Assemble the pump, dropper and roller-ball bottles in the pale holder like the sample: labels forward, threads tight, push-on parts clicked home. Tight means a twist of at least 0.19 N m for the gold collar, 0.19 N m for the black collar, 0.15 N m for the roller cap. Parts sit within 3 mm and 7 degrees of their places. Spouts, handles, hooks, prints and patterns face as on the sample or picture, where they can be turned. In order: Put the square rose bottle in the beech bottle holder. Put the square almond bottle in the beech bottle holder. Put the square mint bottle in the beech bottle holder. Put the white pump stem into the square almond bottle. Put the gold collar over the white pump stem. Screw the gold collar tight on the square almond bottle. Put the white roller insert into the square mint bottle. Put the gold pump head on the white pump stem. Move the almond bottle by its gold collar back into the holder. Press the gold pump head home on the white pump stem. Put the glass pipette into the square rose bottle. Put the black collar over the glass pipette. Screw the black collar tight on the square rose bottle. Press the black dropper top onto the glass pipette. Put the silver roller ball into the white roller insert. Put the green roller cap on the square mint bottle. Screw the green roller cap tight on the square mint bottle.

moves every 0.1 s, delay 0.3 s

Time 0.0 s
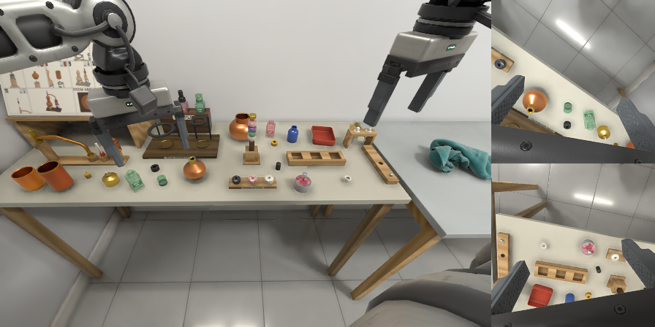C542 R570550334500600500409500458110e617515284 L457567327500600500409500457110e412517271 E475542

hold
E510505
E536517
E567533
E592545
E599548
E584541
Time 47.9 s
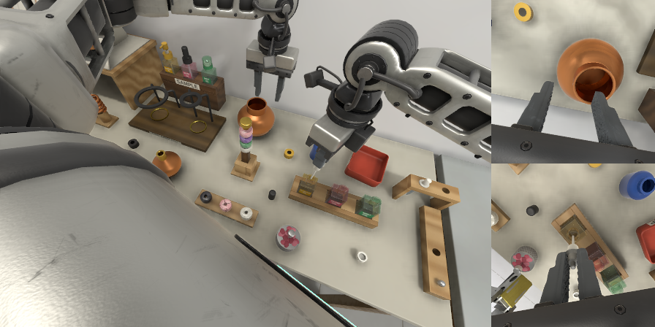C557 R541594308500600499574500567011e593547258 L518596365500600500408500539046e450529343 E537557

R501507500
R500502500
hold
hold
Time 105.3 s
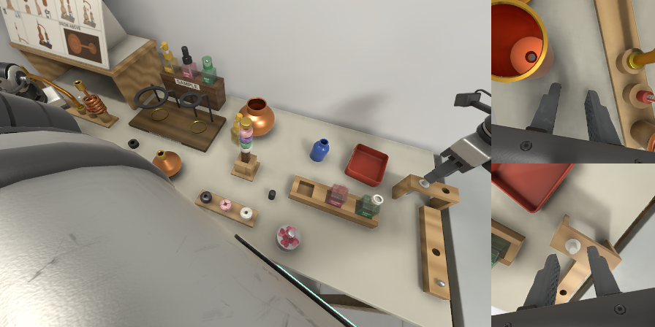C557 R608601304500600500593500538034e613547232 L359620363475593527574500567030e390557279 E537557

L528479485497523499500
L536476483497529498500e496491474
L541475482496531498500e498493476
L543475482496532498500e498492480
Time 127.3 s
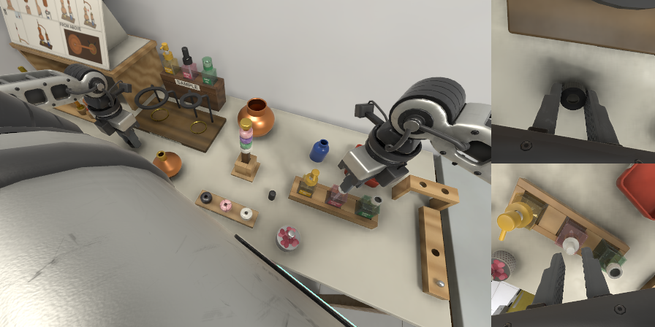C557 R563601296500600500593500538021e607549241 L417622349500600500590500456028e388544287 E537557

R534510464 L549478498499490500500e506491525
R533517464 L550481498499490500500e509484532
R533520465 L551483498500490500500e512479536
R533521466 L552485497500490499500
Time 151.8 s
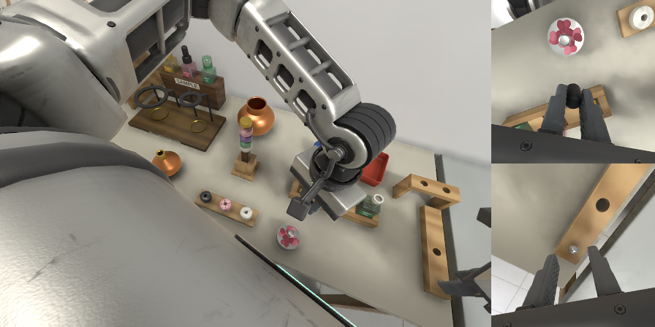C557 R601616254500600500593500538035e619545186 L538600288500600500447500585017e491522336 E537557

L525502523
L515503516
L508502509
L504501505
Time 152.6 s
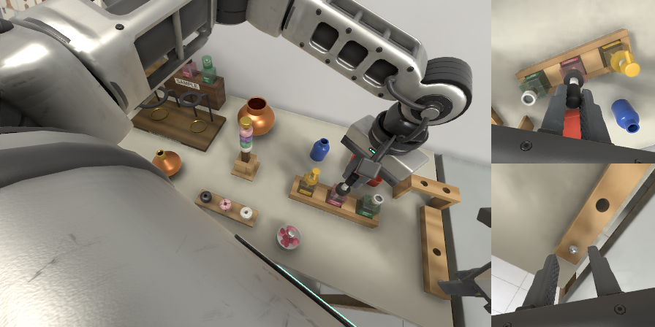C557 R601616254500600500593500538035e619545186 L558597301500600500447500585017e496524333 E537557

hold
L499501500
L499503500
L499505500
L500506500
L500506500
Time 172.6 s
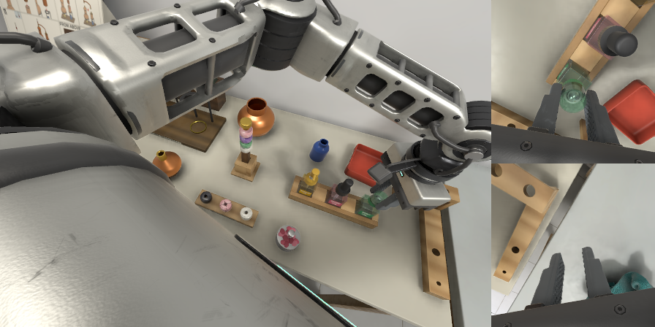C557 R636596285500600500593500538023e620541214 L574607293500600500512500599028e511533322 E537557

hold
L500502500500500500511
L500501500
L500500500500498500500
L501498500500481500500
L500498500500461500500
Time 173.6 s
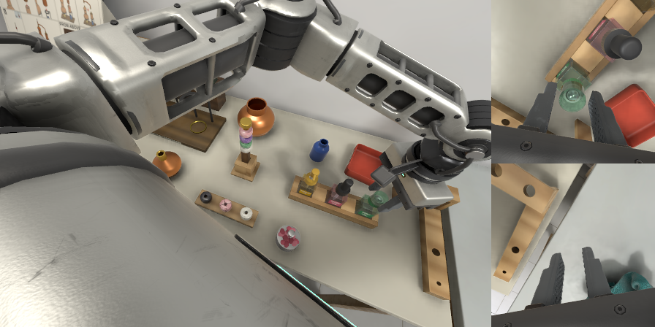C557 R636596285500600500593500538023e620541214 L574607294500600500476500597039e511533322 E537557

L500500500500447500500
L500501500500447500500
L500500499500447500500e501495499
L500500499500447500500
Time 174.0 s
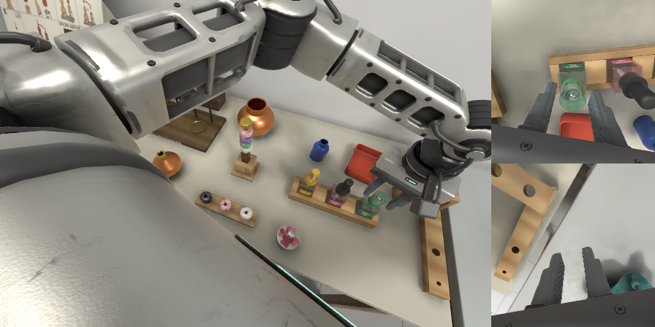C557 R636596285500600500593500538023e620541214 L574607294500600500409500542039e511533322 E537557

L501500500500447500500
L500501501500447500500
L500500501500446500500
L500500500501446500500
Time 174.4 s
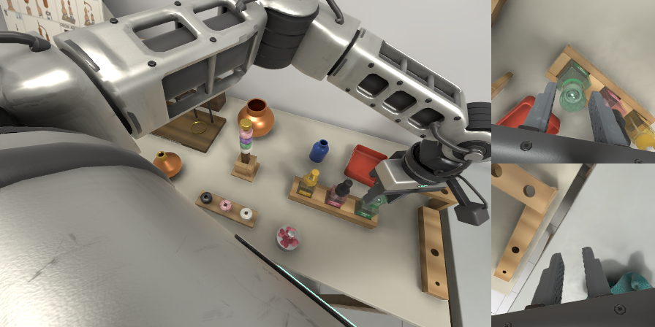C557 R636597285500600500593500538023e620541214 L574608293500600500404500474039e511533322 E537557

L500500500501447500500
L500500500500447500500
L500500501500447499500
L500500501500447499500
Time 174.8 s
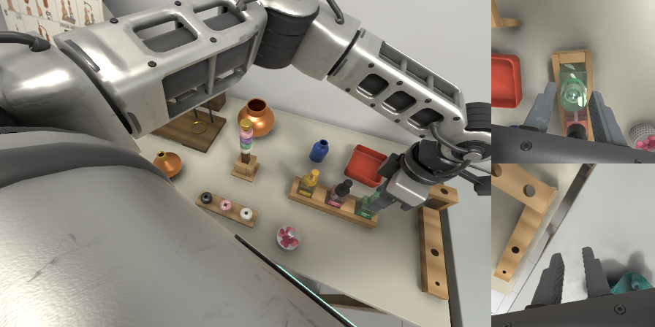C557 R635597285500600500593500538023e620541214 L574608293500600500461500408039e512532321 E537557

L500500500500447500500e502495499
L500500500500447500500
L500499500500447500500
L500499500500447500500
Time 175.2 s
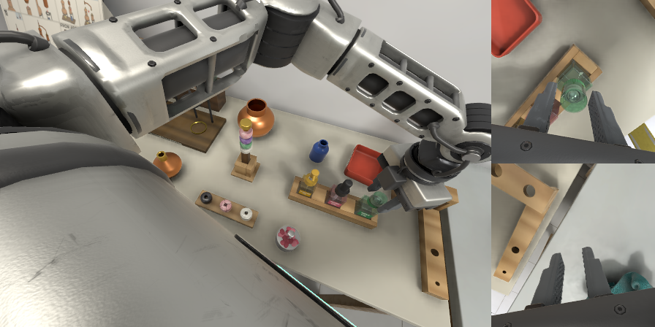C557 R636596285500600500593500538023e620541214 L574607294500600500539500408039e512531321 E537557

L500500500500447500500
L500501500500447500500
L500500500500447500500
L500500500500447500500
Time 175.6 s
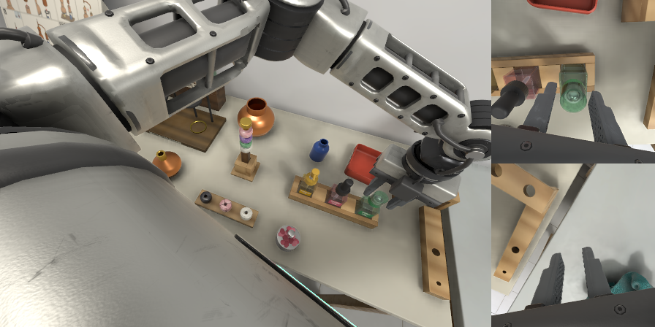C557 R636596285500600500593500538023e620541214 L575607294500600500589500454039e512529321 E537557

L500500500500447500500
L500500500500448500500
L500500500500465500500
L500500500500486500500
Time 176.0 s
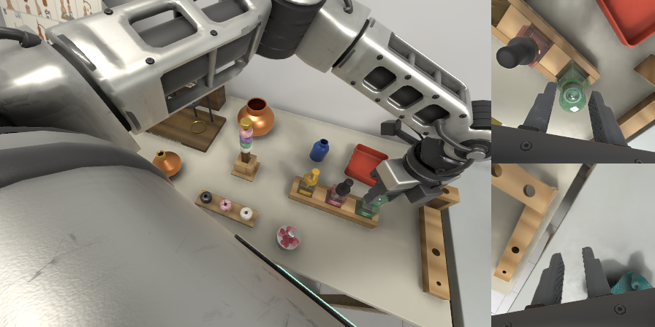C557 R636596285500600500593500538023e620541214 L574607294500600500591500541039e512528321 E537557

hold
L500500500500500500485
hold
hold
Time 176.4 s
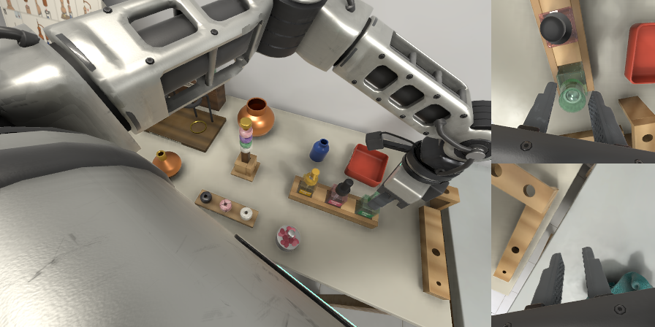C557 R636596285500600500593500538023e620541214 L574607294500600500574500567039e512528321 E537557

hold
L500500500500501500500
L500500500500518500496
L500500500500539500500
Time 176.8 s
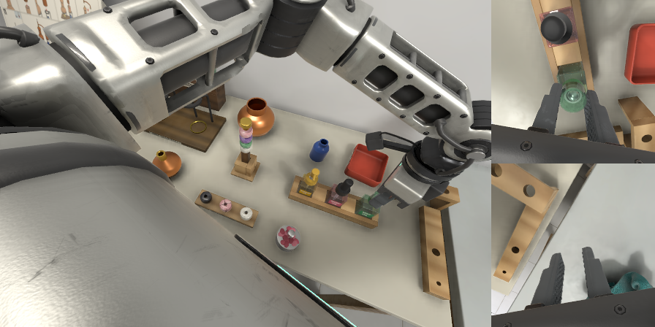C557 R636596285500600500593500538023e620541214 L575607294500600500574500567028e512528321 E537557

L500500500500550500500
L500500500500553500500
L500500500500553500500
L500500500500553500500
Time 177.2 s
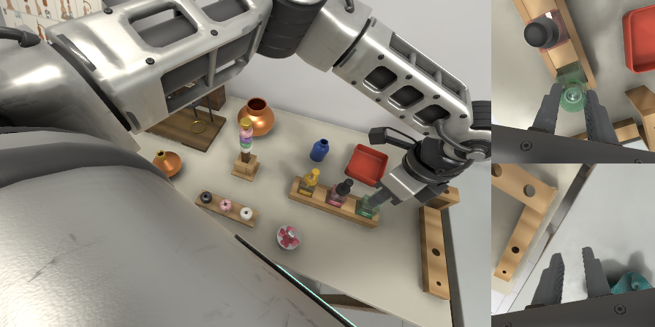C557 R635596285500600500593500538023e620541214 L574607294500600500597500526028e512529321 E537557

L500500500500553500500
L500500500500553500500
L500500500500553500500
L500500500500553500500
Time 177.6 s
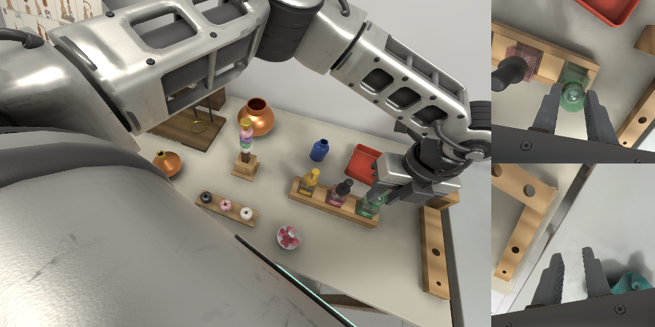C557 R636596285500600500593500538023e620541214 L575607294500600500590500457028e512530321 E537557

L500500500501553500500
L500500500501554500500
L500500500500554500500
L500500500500553500500e500498500
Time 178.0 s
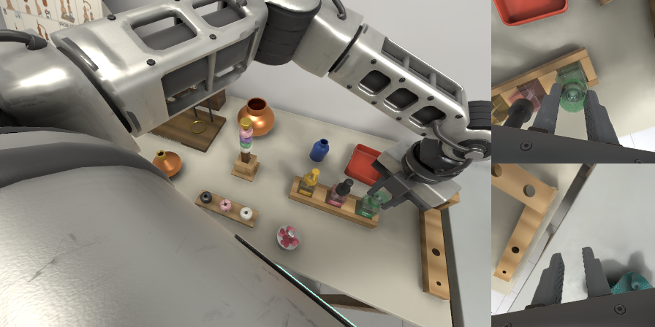C557 R636596285500600500593500538023e620541214 L575607293500600499533499406028e511531322 E537557

L500500501501553500500
L500500500501553500500
L500500500500553500500
L500500500500553500500
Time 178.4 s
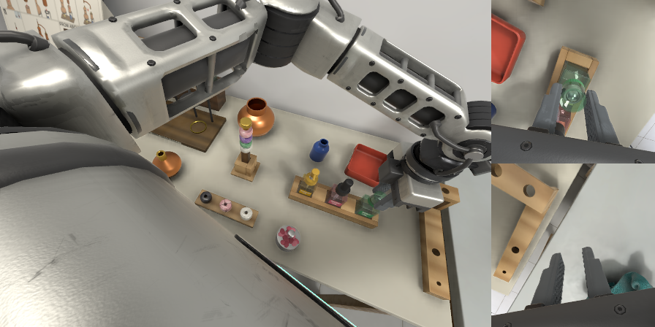C557 R636596285500600500593500538023e620541214 L574607293500600499455499411028e511531322 E537557

L500500501500553500500
L500500501501553500500
L500500501501553500500
L500500500500554500500
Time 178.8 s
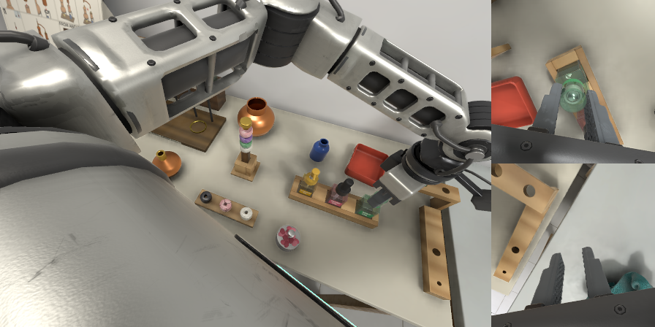C557 R635595285500600500593500538023e620541214 L574607293500600499405500470028e511532322 E537557

L500500500500554500500
L500500500500553500500
L500500500500553500500
L500500500500553500500
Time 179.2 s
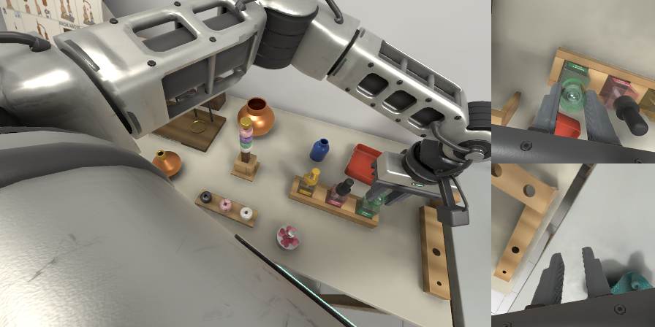C557 R636595285500600500593500538023e620541214 L574607293500600500417500556028e511533322 E537557

L500500500500553500500
L500500500500552500500
L500500500500536500500
L500500500500516500500
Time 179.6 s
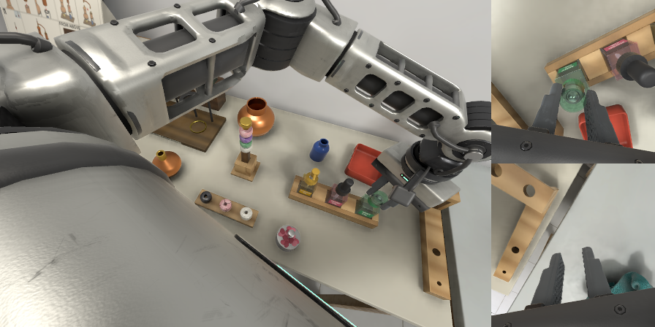C557 R636595285500600500593500538023e620541214 L574607293500600500481500598028e511534322 E537557

L500500500500504500504
hold
hold
hold
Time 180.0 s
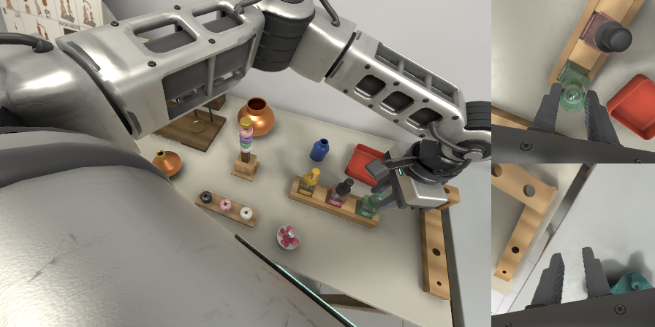C557 R636595285500600500593500538023e620541214 L574607293500600500513500599028e511534322 E537557

L500500500500500500511
hold
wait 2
L500500500500492500500
L500500500500472500500
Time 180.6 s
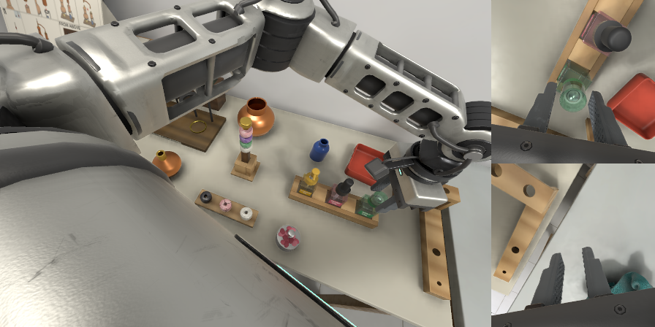C557 R636595285500600500593500538023e620541214 L574607293500600500513500599039e511534322 E537557

L500500500500454500500e501496499
L500500500500448500500
L500500500500447500500
L500501500500447500500
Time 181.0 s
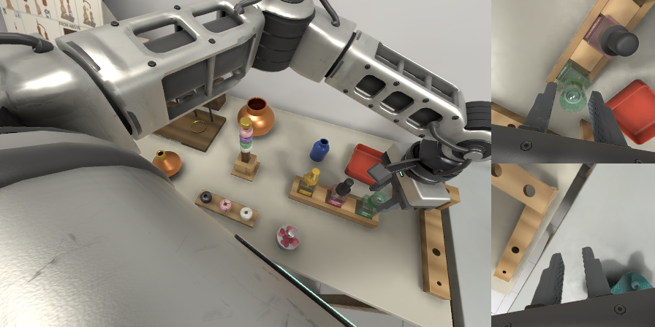C557 R636596285500600500593500538023e620541214 L574608293500600500476500597039e511534322 E537557

L500500500500447500500
L500500500500447500500
L500500500500447500500
L500500500500447500500
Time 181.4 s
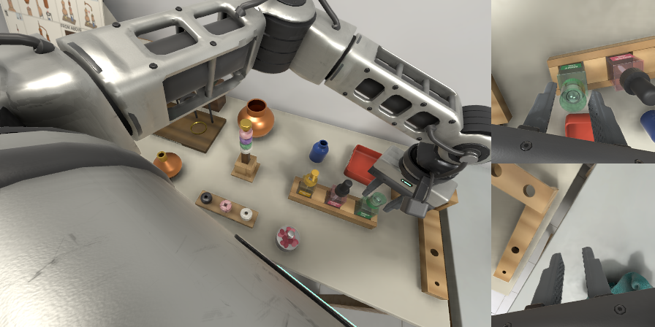C557 R635597285500600500593500538023e620541214 L574609293500600500414500550039e511534322 E537557

L500500500500447500500e500496500
L500500500500447500500
L500500500500447500500
L500499500500446499500
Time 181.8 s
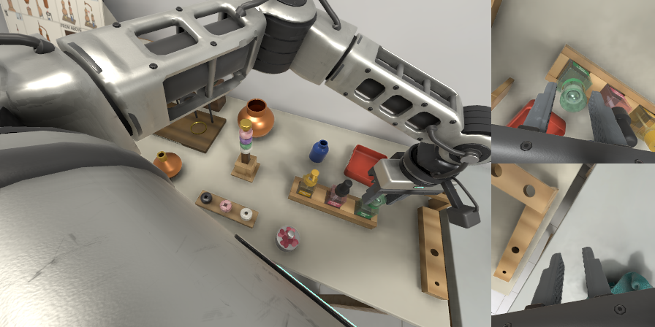C557 R636597285500600500593500538023e620541214 L574609293500600500401500483039e511534322 E537557

L500500500500446499500
L500500500500447500500
L500500500500447500500
L500500500500447500500
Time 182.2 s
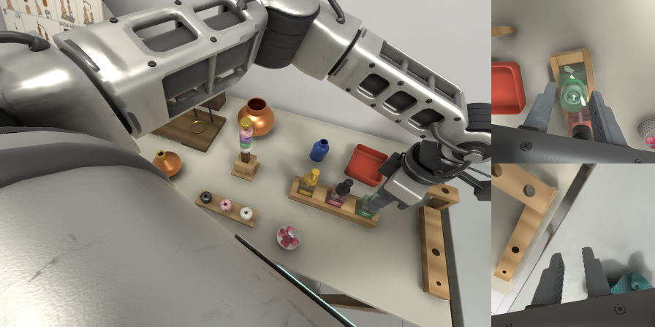C557 R636596285500600500593500538023e620541214 L574608293500600500444500417039e511532322 E537557

L500500500500447500500e501495499
L500500500500447500500
L500500500500447500500
L500500500500447500500
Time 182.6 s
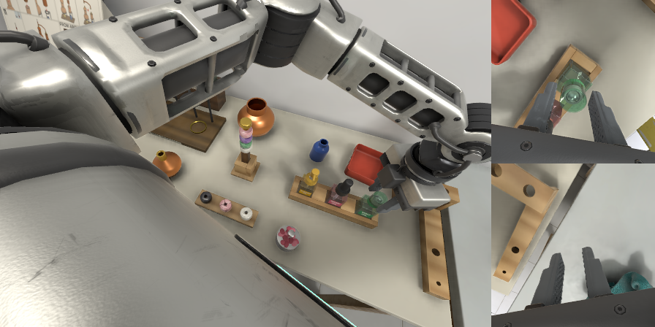C557 R636596285500600500593500538023e620541214 L574608293500600500520500402039e512531321 E537557

L500500501500447500500
L500500500500447500500
L500500500500447500500
L500500500500447500500
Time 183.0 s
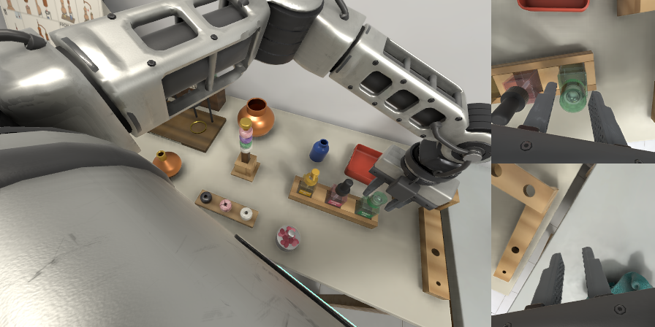C557 R636596285500600500593500538023e620541214 L574608293500600500584500445039e512530321 E537557

L500500500500447500500
L500500500500447500500
L500500500500455500500
L500500500500475500500
